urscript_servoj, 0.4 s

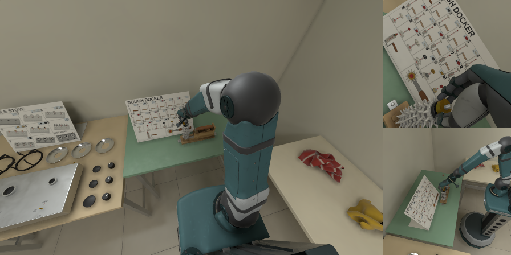R joints -12 15 123 4 -12, 551 111 185, 5 -12 -99, 93 36 0, 20, tips 11 25 124, 24 59 125, 6 63 125. Torso joints 691. Base. Head -10 50. Camera 16 160 778, 63 -11 -77, -17 -98 0
servoj([-0.2059, 0.2633, 2.1485, 0.0694, -0.2064])
rq_move(201)
set_thumb([0.011, 0.025, 0.124])
set_index([0.024, 0.059, 0.125])
set_middle([0.006, 0.063, 0.125])
set_torso([0.691])
set_base([0.000, 0.000, 0.0000])
set_head([-0.1741, 0.8738])

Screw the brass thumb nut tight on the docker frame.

servoj([-0.1650, 0.2558, 2.1823, 0.0315, 0.2806])
rq_move(242)
set_thumb([0.021, 0.056, 0.113])
set_index([0.021, 0.046, 0.120])
set_middle([0.005, 0.048, 0.119])
set_base([0.000, 0.000, 0.0001])
